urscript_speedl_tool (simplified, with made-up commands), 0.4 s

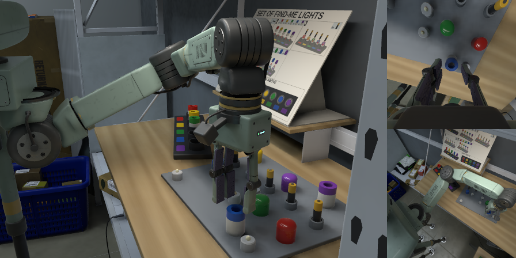R 68 298 521, 0 100 0, 67 0 -75, 43. Base. Camera 376, 0 33 94, 100 1 0

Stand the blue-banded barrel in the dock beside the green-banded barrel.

speedl(in_tool([0.002, 0.000, 0.019, 0.00, 0.00, 0.00]), a=5)
rq_move(164)
set_base([0.000, 0.000, 0.000])
